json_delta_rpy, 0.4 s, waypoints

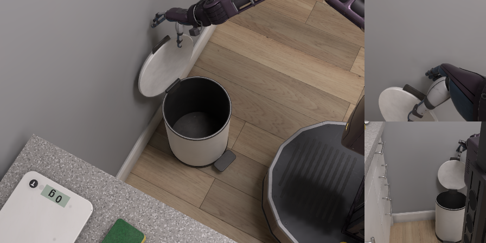R 697 -63 650, 24 38 -90, 97 -19 18, 81, tips 13 -10 103, 18 89 104, 3 90 105, -11 90 102, -24 88 86. Camera 238 568 1868, 22 -31 -93, -88 -47 -5

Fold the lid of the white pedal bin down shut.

{"arm": {"position": {"x": 0.7, "y": 14.0, "z": -24.0}, "rotation": {"roll": -0.1, "pitch": -0.8, "yaw": 0.0}, "grip": 0.69, "thumb": {"thumb_x": 0.1, "thumb_y": 17.2, "thumb_z": 1.5}, "index": {"index_x": -0.1, "index_y": -18.1, "index_z": 1.1}, "middle": {"middle_x": 0.0, "middle_y": -17.7, "middle_z": 0.1}, "ring": {"ring_x": 0.0, "ring_y": -17.0, "ring_z": 0.2}, "little": {"little_x": 0.5, "little_y": -11.3, "little_z": 5.7}}}
